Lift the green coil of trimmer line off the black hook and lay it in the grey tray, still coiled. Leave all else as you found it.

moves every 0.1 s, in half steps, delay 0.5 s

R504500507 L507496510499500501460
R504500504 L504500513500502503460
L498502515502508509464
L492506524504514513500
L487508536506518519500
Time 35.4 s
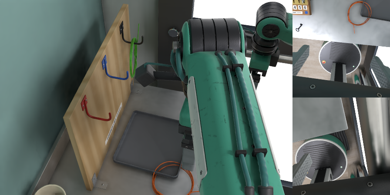C549 R570687428500600499533501594110e659655406 L516631341500600500533500594110e524575250

L486512547507522523500
L487512557507524526500
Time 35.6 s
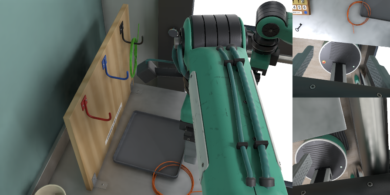C549 R571688429500600499533501594110e659654406 L517630343499600499533501594085e524575250

R503498500499500501500 L485512562507524526500
L484510560508526527500
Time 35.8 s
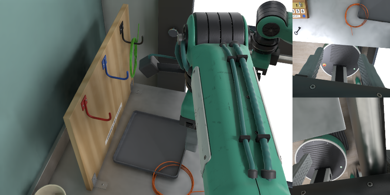C549 R571688429500600499533501594110e659654406 L516631345496600501537501593060e524575251

L486512559508526527500e500498535
L484512557508526527500e501500537
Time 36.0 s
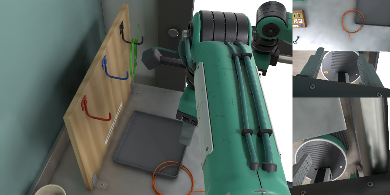C549 R571688429500600499533500594110e659654406 L514632350489599503543502590060e523575254

L484510560508526527500
L487510560508526527500
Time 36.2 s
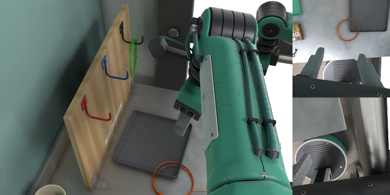C549 R571688429500600499533501594110e659654406 L512634358477597508553505585060e523576261

L487510560508526527500
L486510559508526527500
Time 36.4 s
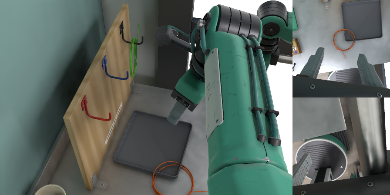C549 R571688429500600499533501594110e659654406 L510635363471595512559508581060e523576262

L487510557508526527500
L488510559508526527500e507510532
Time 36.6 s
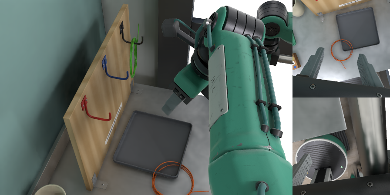C549 R571688429500600499533501594110e659655406 L508637370463591518565512575060e523575267

L488510559508526527500e508512536
L487508560508526527500e510516534
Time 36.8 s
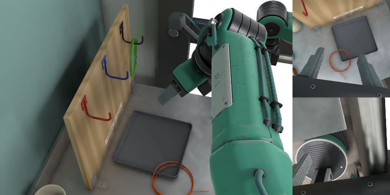C549 R571688429500600499533501594110e659654406 L507638377456586525571517569060e524577270

L488510559508526527500e510516532
L488510559508526527500
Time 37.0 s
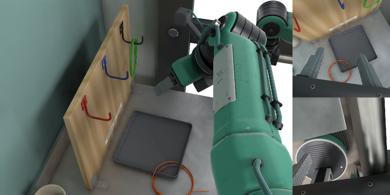C549 R571688429500600499533501594110e659654406 L505639383450581531575522562060e524578274

L490508558508526527500
L490506555509526525500
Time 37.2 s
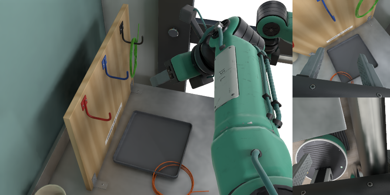C549 R571688429500600499533501594110e659654406 L503641392445573540579530553060e525579279

L492506545506522522500
L495504537505516517500
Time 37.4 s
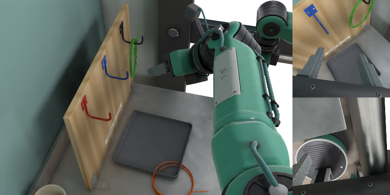C549 R571688429500600499533501594110e659655406 L501642399442566548581537546060e526581283

L497502521505510512500
L501500507
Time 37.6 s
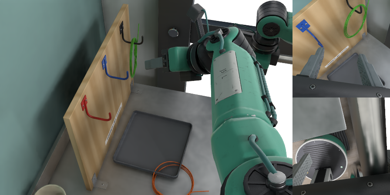C549 R571688429500600499533501594110e659655406 L500643404441561553581542541060e527582284

hold
hold
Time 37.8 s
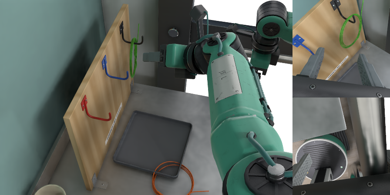C549 R571688429500600499533501594110e659655406 L499644411441553561580550533060e529585289

hold
L500498497
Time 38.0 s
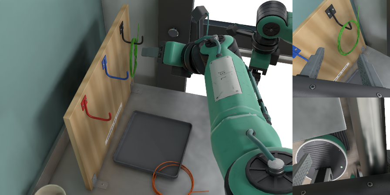C549 R571688429500600499533501594110e659655406 L499645414442549565579553531060e530587290

L499500499500500500472
L490506507e505498514
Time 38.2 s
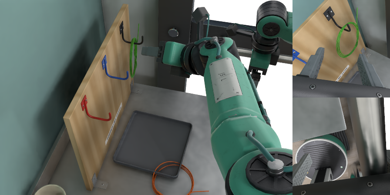C549 R571688429500600499533501594110e659655406 L499645414442549565579553531060e530588290

L478514514e510502526
L466522522500498500500e517512536
L460530528e523518547
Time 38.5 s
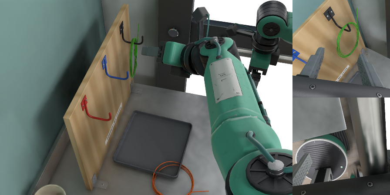C549 R571688429500600499533501594110e659655406 L499645414442549565579553531060e530588290

L457532533501498501500e530520554
L460530533
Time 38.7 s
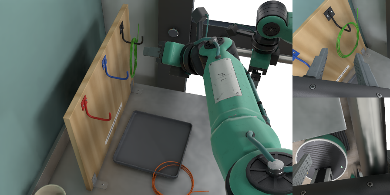C549 R571688429500600499533501594110e659655406 L498645415442549565579553531036e530588290

L464528532500498500500
L469522528
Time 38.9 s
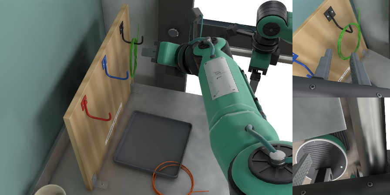C549 R571688429500600499533501594110e659654406 L495647417442549565579553531032e531588293

L478516523
L484510515
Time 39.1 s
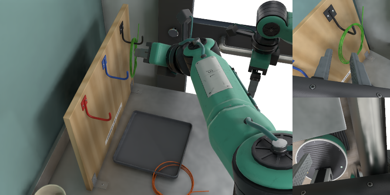C549 R571688429500600499533501594110e659655406 L490651421441549565579553531032e533589298

L493504504
L500500497
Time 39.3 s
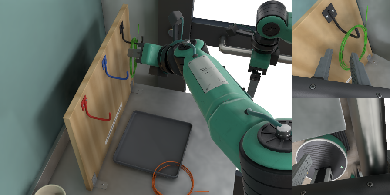C549 R571688429500600499533501594110e659655406 L485655425441548564578554532032e537592304

hold
hold
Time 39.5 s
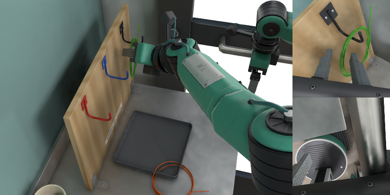C549 R571688429500600499533501594110e659655406 L482657428441549564578553532032e541593310

hold
hold
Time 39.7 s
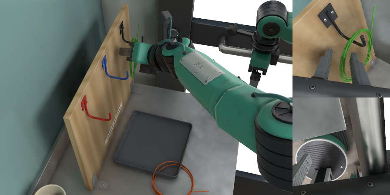C549 R571688429500600499533501594110e659655406 L480658430440549564578554532032e544594314

L503496494
L505496493
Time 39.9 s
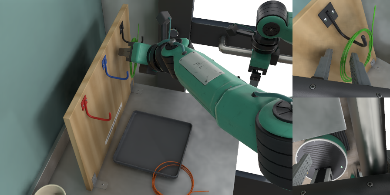C549 R571688429500600499533501594110e659655406 L480659430440549564578553532032e544594315

hold
hold
hold
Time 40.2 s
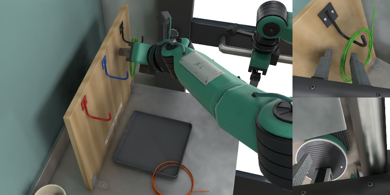C549 R571688429500600499533501594110e659655406 L480659430440549564578553532032e544594315

hold
L503498497500500500468
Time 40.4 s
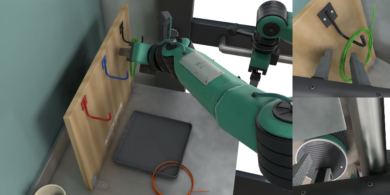C549 R571688429500600499533501594110e659655406 L481658430440549564578553532032e544594314

hold
hold
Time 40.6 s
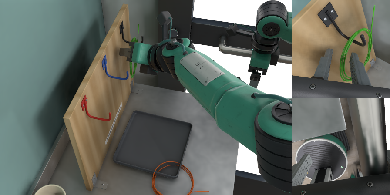C549 R571688429500600499533501594110e659655406 L481658429440549564578553532032e544594314

hold
hold
hold
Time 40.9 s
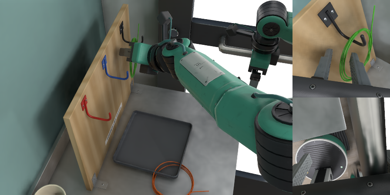C549 R571688429500600499533501594110e659655406 L481658430440549564578553532032e544594314

hold
hold
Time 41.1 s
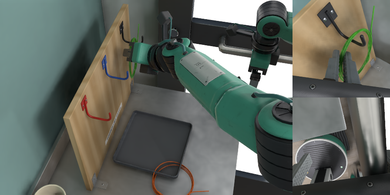C549 R571688429500600499533501594110e659655406 L481658430440549564578553532003e544594314

L503486494
L506470495
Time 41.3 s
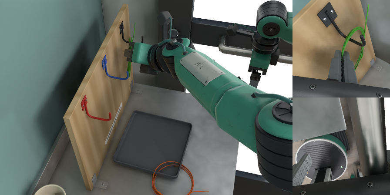C549 R571688429500600499533501594110e659655406 L481658430440549564578553532002e544594314

L512452495
L520438493e473460482
L540450491e474468477
L563476489e484490477
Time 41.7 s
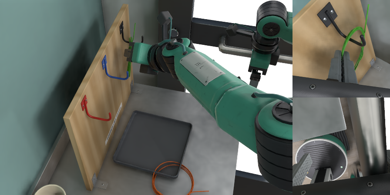C549 R571688429500600499533501594110e659655406 L481658430440549564578553532002e544594314

L580498487e491510478
L590506486e497518481
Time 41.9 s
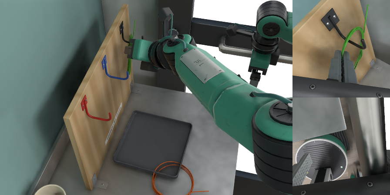C549 R571688429500600499533501594110e659655406 L482653429440549564578553532002e541591311

L587518481497500503500e501520486
L582528472490498504500e504518496
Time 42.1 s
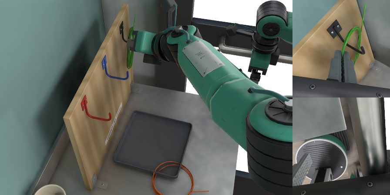C549 R571688429500600499533501594110e659654406 L484648429440548564578554532002e539589310

L556546458481494506500e506516500
L511560444473490508500e507514505
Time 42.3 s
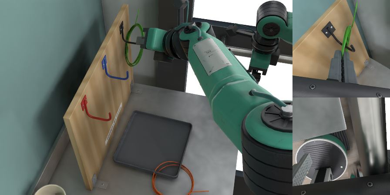C549 R571688429500600499533501594110e659654406 L494647428440549564578553532002e536588305

L476570438468490510500e507510505
L458570435466490510500e508508509
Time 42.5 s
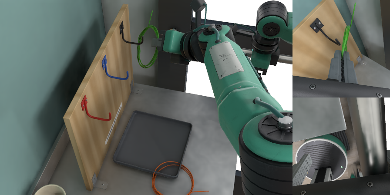C549 R571688429500600499533501594110e659655406 L501648427440549564578554532002e536589304

L452568435464488511500e512512513
L452566435464488511500e516518518
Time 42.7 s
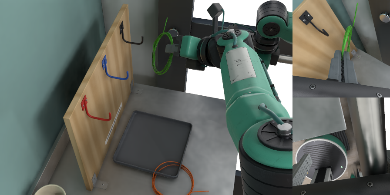C549 R571688429500600499533501594110e659654406 L510654422438551559576558530002e537591303

L455564438467488511500e520522519
L456560440468488510500
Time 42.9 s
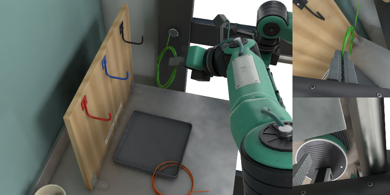C549 R571688429500600499533501594110e659655406 L509659417435554552573562527002e537592303

L464552449473490508500
L470540457478494506500
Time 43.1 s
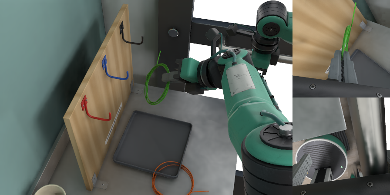C549 R571688429500600499533501594110e659654406 L504667410431558543570568521002e538593304

L482526471486496505500
L492508485
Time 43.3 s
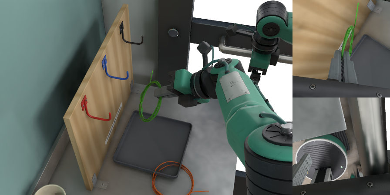C549 R571688429500600499533501594110e659655406 L498675404427560531566573514002e539595305

hold
hold
